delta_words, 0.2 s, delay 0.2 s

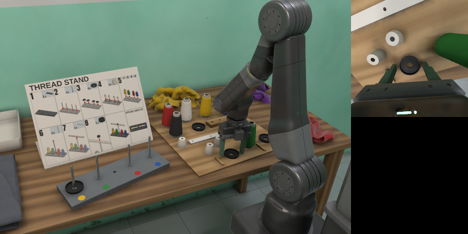R 236 752 1067, 0 100 0, 97 0 25, 72. Base. Camera 777, 2 50 87, 100 -3 0

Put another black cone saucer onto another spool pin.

R up 1 close 18 B500500500
